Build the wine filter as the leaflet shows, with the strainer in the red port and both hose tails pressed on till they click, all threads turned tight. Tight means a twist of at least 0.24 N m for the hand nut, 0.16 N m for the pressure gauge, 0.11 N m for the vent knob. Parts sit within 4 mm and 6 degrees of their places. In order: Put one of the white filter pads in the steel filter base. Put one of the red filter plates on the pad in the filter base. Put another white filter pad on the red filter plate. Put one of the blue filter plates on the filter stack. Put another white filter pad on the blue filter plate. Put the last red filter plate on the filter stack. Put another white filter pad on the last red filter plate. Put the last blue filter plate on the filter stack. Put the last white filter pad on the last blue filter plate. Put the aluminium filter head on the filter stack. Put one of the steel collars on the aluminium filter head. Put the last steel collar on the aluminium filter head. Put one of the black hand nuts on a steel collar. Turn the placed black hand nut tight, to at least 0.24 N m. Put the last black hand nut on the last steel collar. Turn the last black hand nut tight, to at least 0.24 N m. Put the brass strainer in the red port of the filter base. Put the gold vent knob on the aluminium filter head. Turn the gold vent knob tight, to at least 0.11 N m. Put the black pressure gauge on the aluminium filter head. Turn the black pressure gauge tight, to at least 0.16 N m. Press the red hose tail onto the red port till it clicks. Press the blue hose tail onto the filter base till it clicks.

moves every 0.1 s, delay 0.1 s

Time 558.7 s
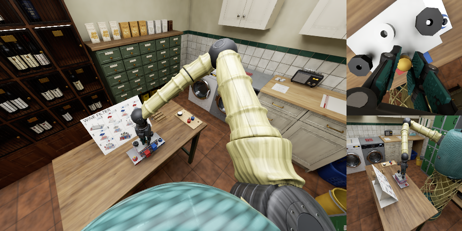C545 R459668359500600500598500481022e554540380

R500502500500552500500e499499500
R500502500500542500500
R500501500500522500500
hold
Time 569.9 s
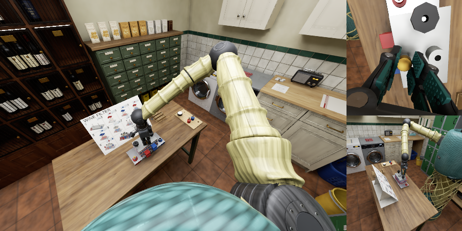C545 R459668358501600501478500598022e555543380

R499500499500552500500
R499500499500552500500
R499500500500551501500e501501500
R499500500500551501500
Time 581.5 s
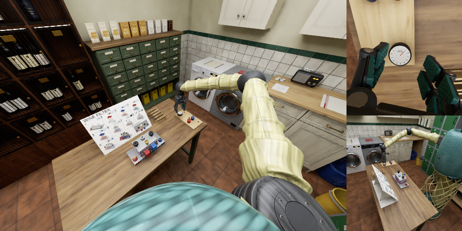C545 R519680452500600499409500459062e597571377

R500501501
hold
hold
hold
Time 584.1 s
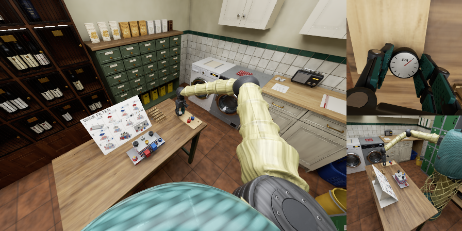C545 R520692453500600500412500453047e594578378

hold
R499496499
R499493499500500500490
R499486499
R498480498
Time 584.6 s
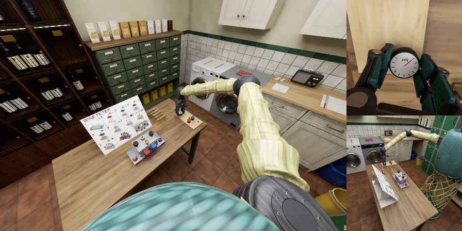C545 R520691453500600500412500453047e594577378

R495472494
R490468487
R483463480e508481496
R477460472e507480496
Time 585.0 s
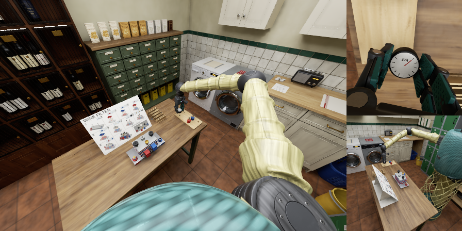C545 R517679450500600500412500453047e597571377

R472458467e505478496
R470458465e502479497
R469461463
R468466462
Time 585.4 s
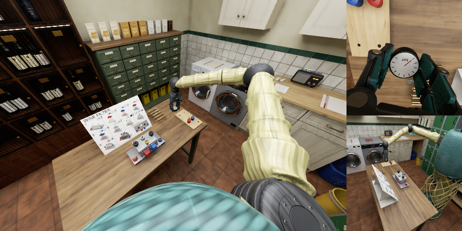C545 R505661436500600501412500453047e600562375

R465475459
R463483456
R461492454
R460496453
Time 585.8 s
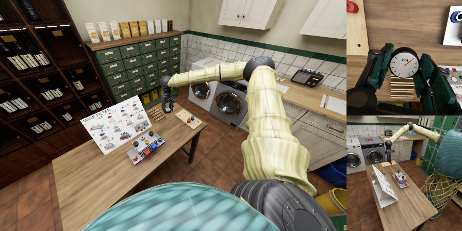C545 R491652418500600501412500453047e596555375

R459499452
R460500452500499500500
R460500452e470496507
R460500452e467498507
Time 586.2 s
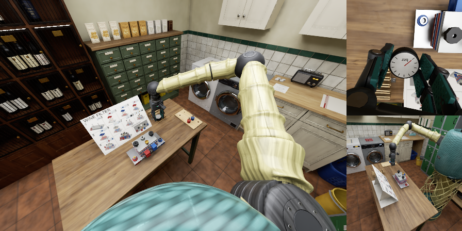C545 R474652398501600501412501452047e585551378

R460502452e464499507
R462505454
R466509459
R471511466
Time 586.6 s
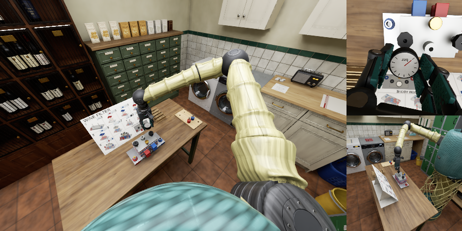C545 R457653378501600501412501452047e570550381

R479510476
R487508484
R494505492
R498502496
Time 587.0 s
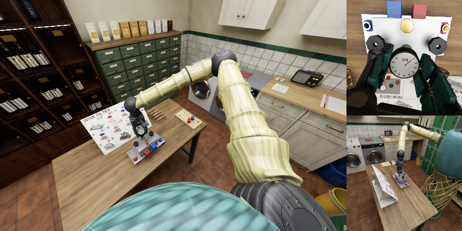C545 R449657369501600501412501452047e558551382

R499500499
hold
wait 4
R501500500
hold
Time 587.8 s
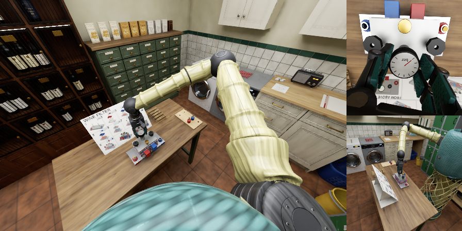C545 R449658368500600501412501452047e557551382

hold
hold
R499501500
R499502500
R499505500499500500500
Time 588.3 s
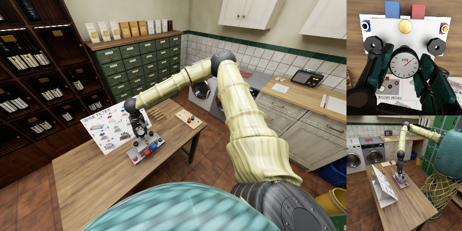C545 R449658369500600501412501452047e557552382

R500507500
R500508500
R500506500
R500505500
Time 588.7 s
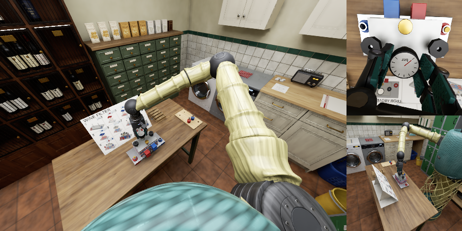C545 R449661369500600500412500452047e557553383

R500503500
hold
R500502500
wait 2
R500502500500521500500
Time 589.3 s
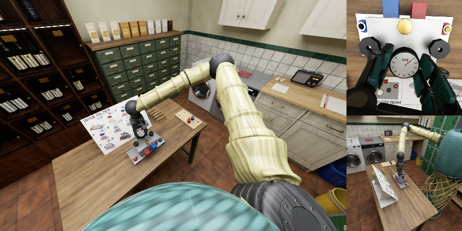C545 R449662369500600500412500452047e557554383

R500502500500543500500e500500500
R500502500500552500500
R500502500500553500500
R500502500500553500500
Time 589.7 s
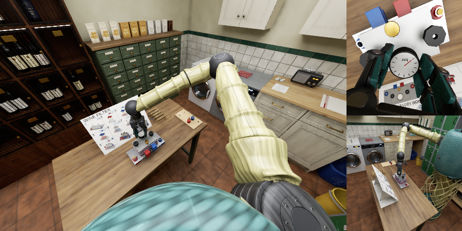C545 R449662369500600500400500500047e557553383

R500502500500553500500e499499500
R500502500500553500500
R500502500500553500500
R500502500500552500500
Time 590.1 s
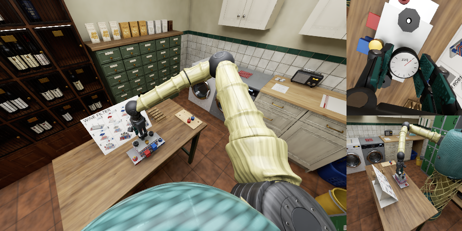C545 R449662369500600500429500570047e556552383

R500502500500553500500e500500500
R500502500500553500500
R500502500500553500500
R500502500500553500500
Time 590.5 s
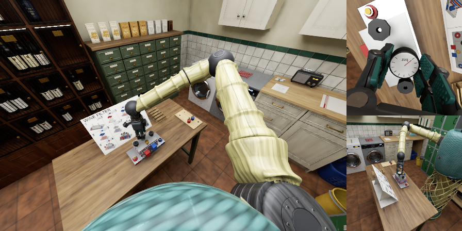C545 R449662369500600501498499600047e555551382

R500502500500553500500
R500502500500553500500
R500502500500553500500
R500502500500553500500e499499500
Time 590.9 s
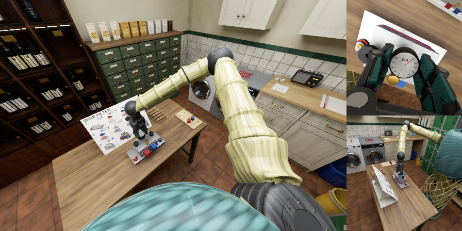C545 R449662369501600501569499572047e553548382

R500502500500553500500
R500502500500553501500
R500502500500553501500
R500502500500553501500
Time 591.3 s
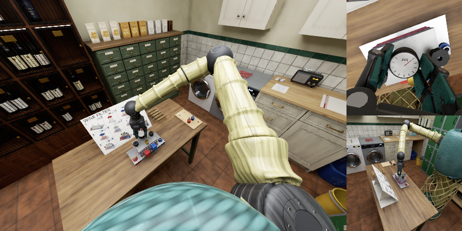C545 R449662368501600500600499503047e552546381

R500502500500553500500
R500502500500553500500e498497499
R500502500500551500500
R500502500500535500500
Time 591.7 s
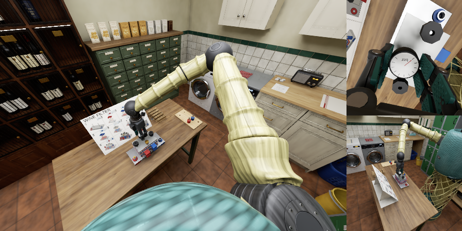C545 R449662369501600500573499432047e551544381

R500502500500515500500
hold
hold
R500502500500500500510
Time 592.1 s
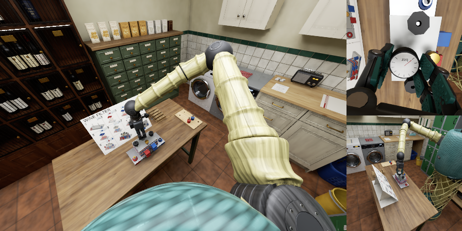C545 R449662369501600500548499412047e550542380

hold
hold
hold
R500499499500499501500
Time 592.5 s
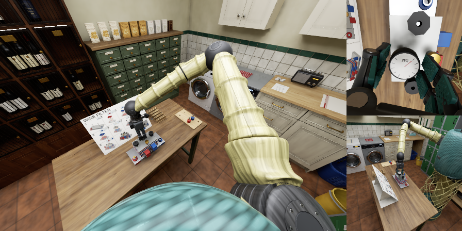C545 R449663368501600499548499412057e550543380

R500499499500483501500
R500499500500462501500
R500499501500451500500
R500499500500449500500
